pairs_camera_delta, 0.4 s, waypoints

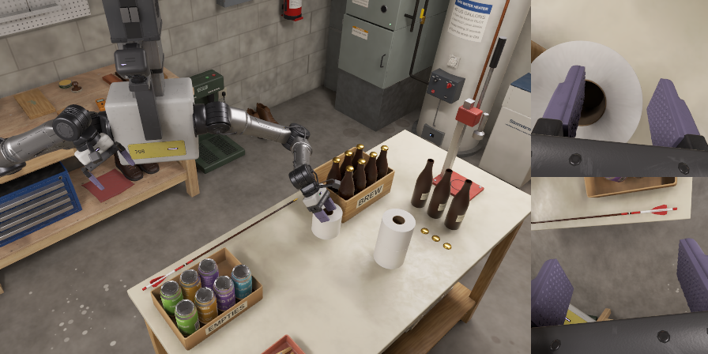R -418 -12 1205, 45 73 50, -70 64 -31, 94. L 230 134 1614, 57 78 26, -48 57 -67, 57. Base. Camera 1264, -1 -76 -65

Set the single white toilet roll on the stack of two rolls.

R: position x=+0 y=+0 z=+0 | L: position x=-1 y=+12 z=+10 rotation rx=-0.2 ry=+0.1 rz=+0.0 | base forward=+0 left=+0 turn_left=+0.0
